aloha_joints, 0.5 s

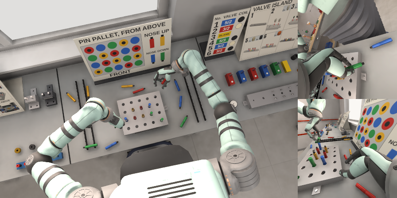R joints 39 26 -19 68 123 -105 12, 458 -111 83, -60 39 -70, 55 84 0, 14, tips 12 21 104, 12 58 105, 5 36 62. L joints 39 49 -46 118 115 -98 -43, 327 123 87, 20 -1 -98, 67 73 13, 2, tips 13 -28 104, 14 -48 105, 5 -37 56. Torso joints 327. Base. Camera 145 22 1088, 25 -6 -97, -24 -97 0
[0.675, 0.849, -0.810, 2.060, 2.002, -1.702, -0.745, 0.03, 0.013, -0.028, 0.104, 0.014, -0.048, 0.105, 0.005, -0.037, 0.056, 0.679, 0.451, -0.335, 1.193, 2.153, -1.839, 0.205, 0.17, 0.012, 0.021, 0.104, 0.012, 0.058, 0.105, 0.005, 0.036, 0.062, 0.327, 0.000, 0.000, 0.000]

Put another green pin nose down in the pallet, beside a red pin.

[0.390, 0.717, -0.618, 2.223, 1.922, -1.634, -1.514, 0.00, 0.014, -0.034, 0.102, 0.015, -0.042, 0.103, 0.005, -0.037, 0.055, 0.695, 0.465, -0.235, 0.986, 2.050, -1.708, 0.084, 0.17, 0.012, 0.021, 0.104, 0.012, 0.058, 0.105, 0.005, 0.037, 0.062, 0.326, 0.000, 0.000, 0.000]
